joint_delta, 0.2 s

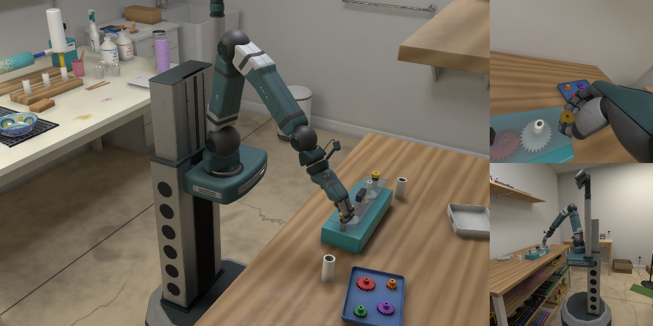R joints 20 4 126 9 31, 536 -142 117, 24 24 -94, 71 -70 0, 25, tips 15 27 125, 24 67 126, 6 68 126. Torso joints 486. Base. Camera 861 -1313 925, -42 77 -48, 88 48 0

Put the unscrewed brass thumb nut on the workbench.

R502496511484538482t500505500i500494500m500495500
